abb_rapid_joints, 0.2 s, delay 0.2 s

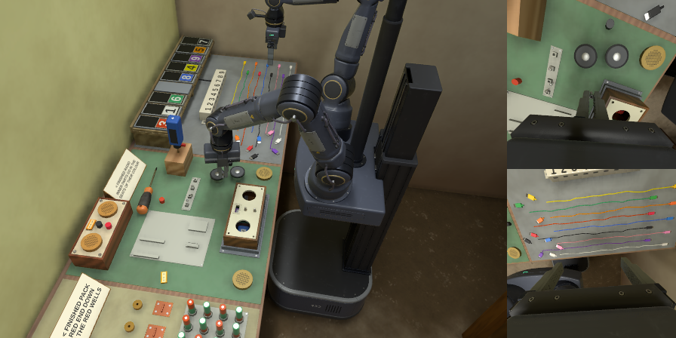R joints 21 -8 17 106 -18 81 -1, 323 -307 1092, 0 0 -100, 0 -100 0, 110. L joints 0 22 7 112 -29 52 -48, 412 198 927, 1 0 -100, -96 -26 -1, 8. Torso joints 495. Base. Camera 177 1069 1890, 10 -68 -72, -99 -17 2
T_ROB_R: MoveAbsJ [20.6,-8.4,16.7,106.3,-17.8,80.8,-1.3], vmax, fine, tool0;
T_ROB_R: g_MoveTo 110.0;
T_ROB_L: MoveAbsJ [-0.1,22.1,7.4,112.1,-29.2,51.8,-48.3], vmax, fine, tool0;
T_ROB_L: g_MoveTo 7.8;
Set_torso [495.5];
Set_base [0.0,0.0,0.0];

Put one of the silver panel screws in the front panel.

T_ROB_R: MoveAbsJ [20.6,-8.3,16.7,106.3,-17.8,80.7,-1.3], vmax, fine, tool0;
T_ROB_L: MoveAbsJ [3.0,15.2,9.2,121.8,-29.9,49.4,-60.1], vmax, fine, tool0;
T_ROB_L: g_MoveTo 0.0;
Set_base [-0.2,0.1,0.0];
